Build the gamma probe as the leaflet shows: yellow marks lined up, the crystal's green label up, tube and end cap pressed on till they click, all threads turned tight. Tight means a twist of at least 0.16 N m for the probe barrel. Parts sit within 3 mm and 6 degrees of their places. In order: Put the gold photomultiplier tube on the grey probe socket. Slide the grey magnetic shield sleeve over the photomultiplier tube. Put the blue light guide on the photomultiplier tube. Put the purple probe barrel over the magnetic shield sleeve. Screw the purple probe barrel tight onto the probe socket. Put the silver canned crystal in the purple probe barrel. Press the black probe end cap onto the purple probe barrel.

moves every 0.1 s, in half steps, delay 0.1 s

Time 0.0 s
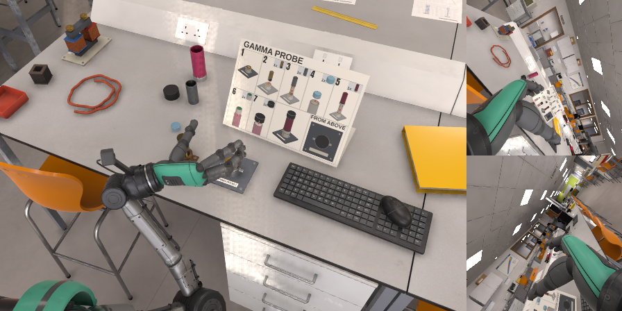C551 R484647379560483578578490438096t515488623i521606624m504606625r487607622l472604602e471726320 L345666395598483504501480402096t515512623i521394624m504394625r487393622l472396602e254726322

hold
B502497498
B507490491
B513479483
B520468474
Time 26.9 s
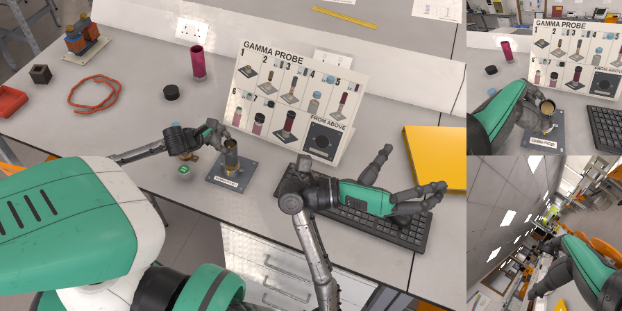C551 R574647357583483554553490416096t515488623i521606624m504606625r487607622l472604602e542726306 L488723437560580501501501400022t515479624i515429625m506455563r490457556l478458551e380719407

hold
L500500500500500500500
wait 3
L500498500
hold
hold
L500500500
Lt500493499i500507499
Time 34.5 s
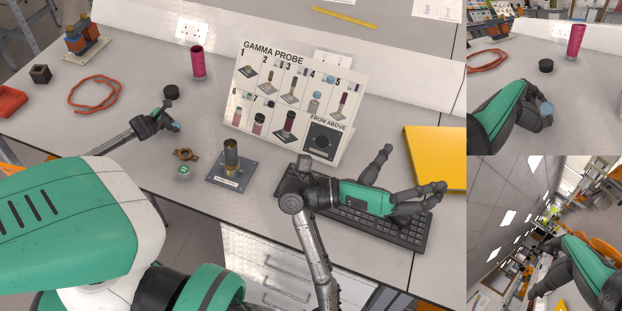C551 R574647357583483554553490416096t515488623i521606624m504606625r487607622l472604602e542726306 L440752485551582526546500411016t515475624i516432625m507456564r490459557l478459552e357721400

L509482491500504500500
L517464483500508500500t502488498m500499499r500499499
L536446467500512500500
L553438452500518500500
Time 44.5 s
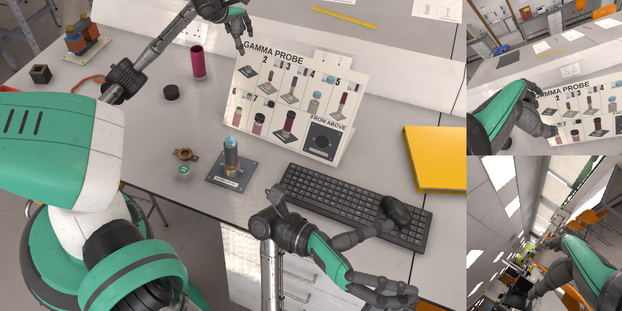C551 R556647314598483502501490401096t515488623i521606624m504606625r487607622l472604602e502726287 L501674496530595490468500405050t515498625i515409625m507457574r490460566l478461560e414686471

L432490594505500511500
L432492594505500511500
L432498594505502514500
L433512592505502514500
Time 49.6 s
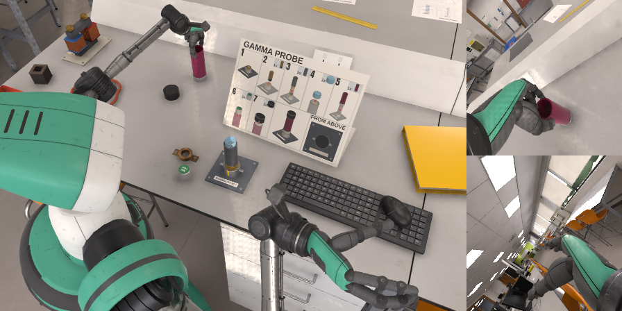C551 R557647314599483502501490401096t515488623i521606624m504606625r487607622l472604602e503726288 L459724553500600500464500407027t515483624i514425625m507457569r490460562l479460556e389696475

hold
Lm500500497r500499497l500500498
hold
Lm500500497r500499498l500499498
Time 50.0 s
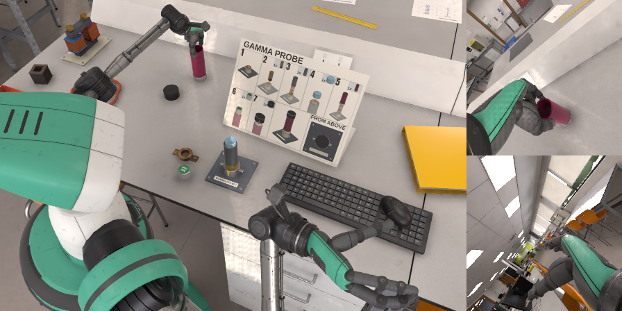C551 R557647314599483502501490401096t515488623i521606624m504606625r487607622l472604602e503726288 L459724553500600500464500407027t515483624i514425625m507457566r490460559l479460553e389696475

hold
hold
L503486485t501468491m500499499r499499499l500499499
L506470468500498500500
L515456439501496498500
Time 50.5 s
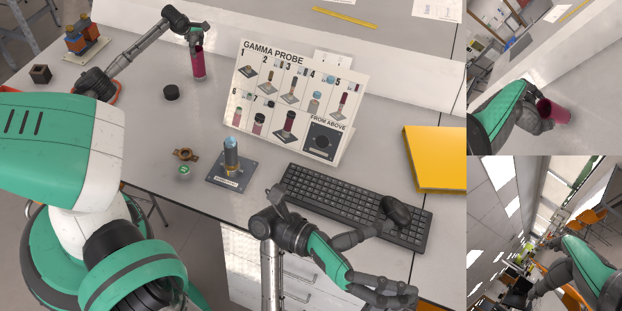C551 R557647314599483502501490401096t515488623i521606624m504606625r487607622l472604602e503726288 L459723552500600500464499407028t515483624i514425625m507456563r490459557l478459552e388696475

L521450417500494500500m500499499r500498499
L526450403500494500500
L528454401500494500500e492492501
L527460398497494500500e497492500
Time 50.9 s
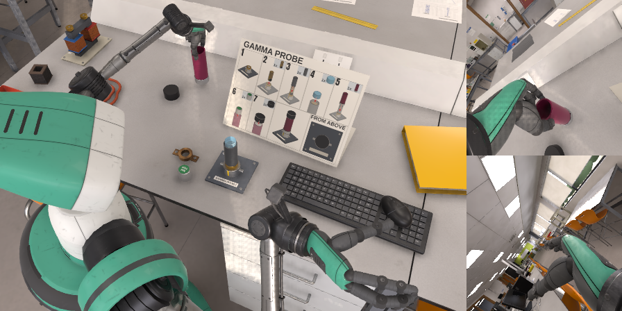C551 R556647314599483502501490401096t515488623i521606624m504606625r487607622l472604602e503726288 L463714535500600501468501405028t514483624i514425625m507455562r490457556l478459551e384696475

L527460398497494500500
L527458398497494500500
L527458398499494502500
L527458398499494502500
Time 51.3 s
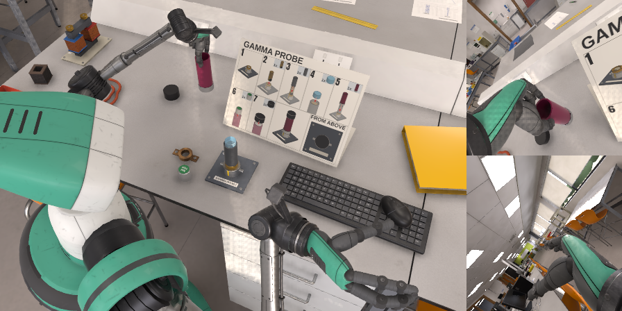C551 R556647314598483502501490401096t515488623i521606624m504606625r487607622l472604602e502726287 L468707518500600500471500404028t514483624i514425625m507455562r490457556l478459551e385695475

L528460397500494500500
L528460397498494499500e542486501
L528460397497496500500e536458504
L528456397497496500500e527422507
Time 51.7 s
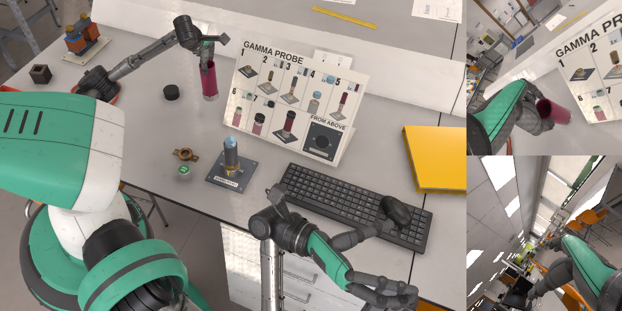C551 R557647314599483502501490401096t515488623i521606624m504606625r487607622l472604602e503726288 L474699495501600501476501403028t514483624i514425625m507455562r490457556l478459551e394692475

L528456397497494500500e522400504
L527456398498494499500e522394497
L527456398498494499500e531392488
L525460402499494502500e535400479
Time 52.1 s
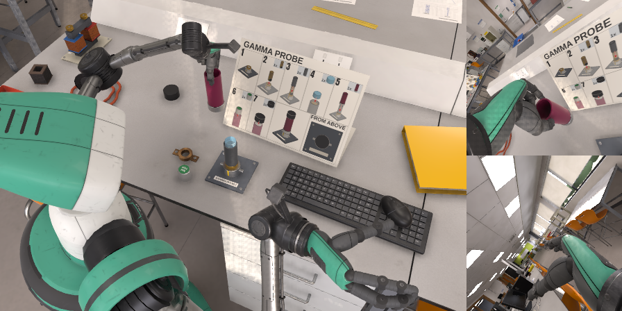C551 R557647314599483502500490401096t515488623i521606624m504606625r487607622l472604602e502726287 L479691475501600501480501402028t514483624i514425625m507455562r490457556l478459551e399673475

L523462408499494502500e536410474
L523466418e536426472
L520468428498496499500e531436471
L516474440498496499500e530450472
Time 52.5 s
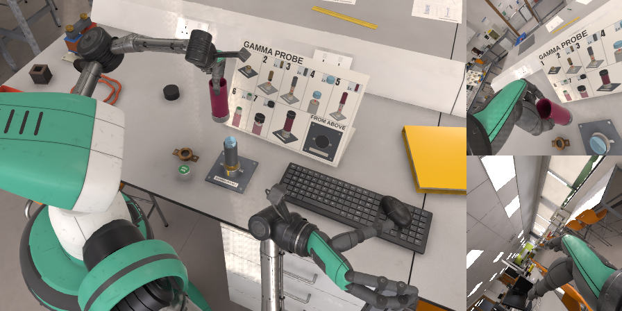C551 R557647314599483502501490401096t515488623i521606624m504606625r487607622l472604602e503726288 L483685460500600501483501401028t514483624i514425625m507455562r490457556l478459551e405660471

L511478451e522460477
L507484463500498500500e519472481
L504488474e516480485
L503492485e506488492
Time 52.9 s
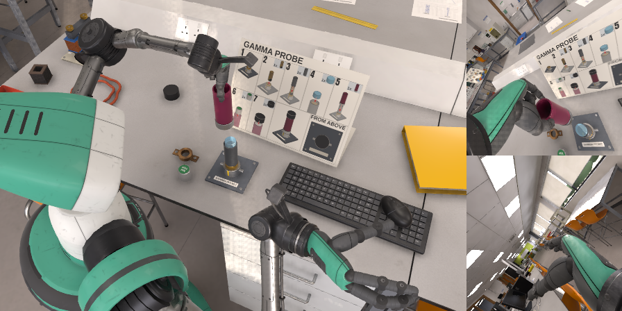C551 R557647314599483502501490401096t515488623i521606624m504606625r487607622l472604602e503726288 L486681450500600501486501401028t514483624i514425625m507455562r490457556l478459551e409652466

hold
hold
hold
hold
L500498500
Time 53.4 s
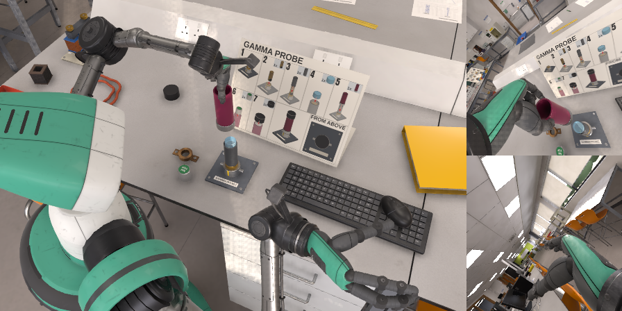C551 R557647314599483502501490401096t515488623i521606624m504606625r487607622l472604602e503726288 L486681448500600500486501401028t514483624i514425625m507455562r490457556l478459551e410650465

hold
hold
L505502484e506488492
L510504465e513476482
L514506453e516466475
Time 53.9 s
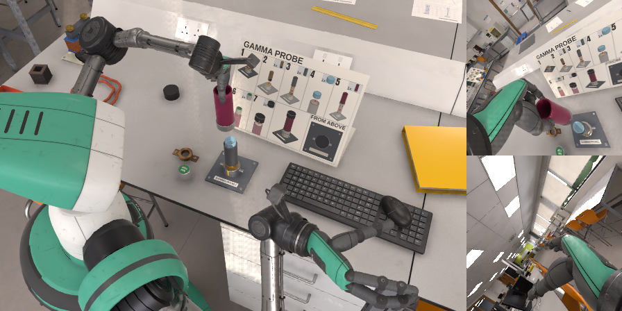C551 R557647314599483502501490401096t515488623i521606624m504606625r487607622l472604602e503726288 L487681446500600500486500401028t514483624i514425625m507455562r490457556l478459551e412648463

L513510455e516470475
L510512463e511474478
L506516475e508484486
L504516488e501488491
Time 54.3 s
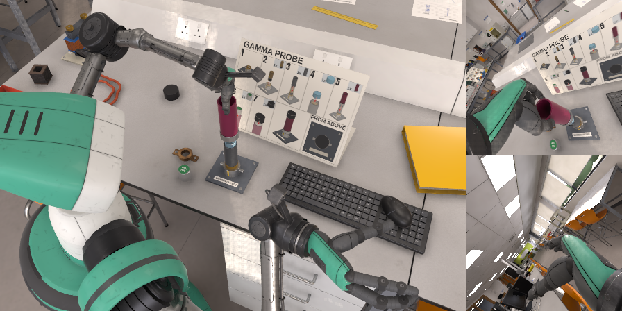C551 R557647314599483502501490401096t515488623i521606624m504606625r487607622l472604602e503726288 L489683439500600501486501401028t514483624i514425625m507455562r490457556l478459551e414644460

L501516496e498492496
L500516500e495492496
L500516500497498500500e496490495
L500512500499486502500e503482485
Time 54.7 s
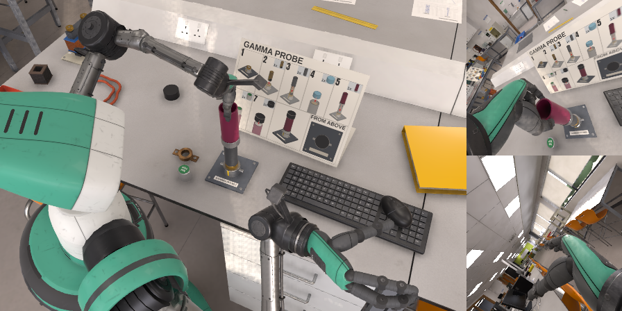C551 R557647314599483502501490401096t515488623i521606624m504606625r487607622l472604602e502726288 L490687437500600501486501401028t514483624i514425625m507455562r490457556l478459551e414642458

L498506499500474500500e509474474
L498504499500466500500e514470468
L498506499500464500500e515472466
L500504500500464500500e516472465
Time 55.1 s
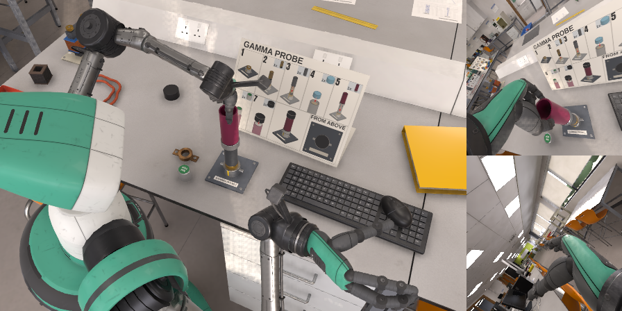C551 R557647314599483502501490401096t515488623i521606624m504606625r487607622l472604602e503726288 L489689437500600500501500400028t514483624i514425625m507455562r490457556l478459551e415637454

L500506500500464500500e517474463
L500504500500464500500e517476463
L498504499500466500500e516480465
L498502499499478502500
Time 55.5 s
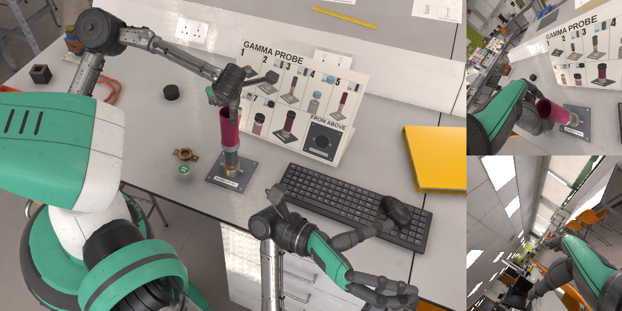C551 R557647314599483502501490401096t515488623i521606624m504606625r487607622l472604602e503726288 L489691437500600500526500403028t514483624i514425625m507455562r490457556l478459551e419632447

hold
L499498502
Lt501468491i506532490
hold
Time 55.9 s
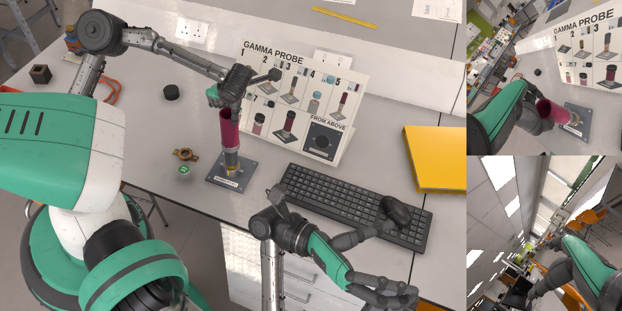C551 R557647314599483502501490401096t515488623i521606624m504606625r487607622l472604602e503726288 L489691437500600500535500406028t514483624i514425625m507455562r490457556l478459551e420631444

hold
hold
L498498499t507469492
hold
